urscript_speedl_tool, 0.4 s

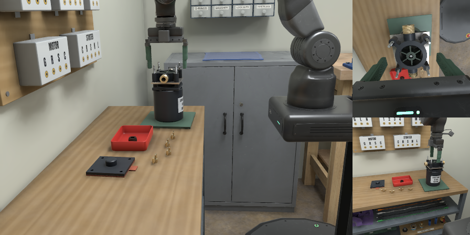R -35 173 1150, 0 100 0, 99 0 -16, 107. Camera 370, -1 30 96, 100 3 0

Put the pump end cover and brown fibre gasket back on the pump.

speedl(in_tool([-0.007, -0.003, -0.079, 0.00, 0.00, 0.11]), a=5)
rq_move(0)
